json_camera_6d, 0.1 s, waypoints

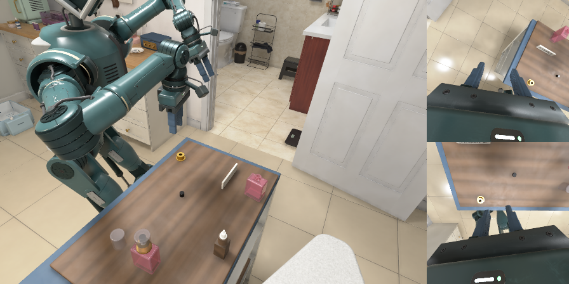R -109 -49 755, -6 80 60, -27 57 -78, 34. L -18 -253 987, 41 82 40, -27 53 -80, 57. Base. Camera 637, 5 -80 -60
{"right": {"position": [-0.109, -0.049, 0.755], "rotation": [0.962, 0.209, -0.177, -0.267, 0.567, -0.779], "gripper": 0.034}, "left": {"position": [-0.018, -0.253, 0.987], "rotation": [0.870, -0.223, -0.440, -0.269, 0.534, -0.801], "gripper": 0.057}, "base": [0.000, 0.000, 0.000]}

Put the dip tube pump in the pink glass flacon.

{"right": {"position": [-0.087, -0.013, 0.728], "rotation": [0.938, 0.246, -0.243, -0.342, 0.551, -0.761], "gripper": 0.034}, "left": {"position": [-0.012, -0.245, 0.983], "rotation": [0.846, -0.234, -0.478, -0.304, 0.526, -0.795], "gripper": 0.057}, "base": [0.000, 0.000, 0.000]}
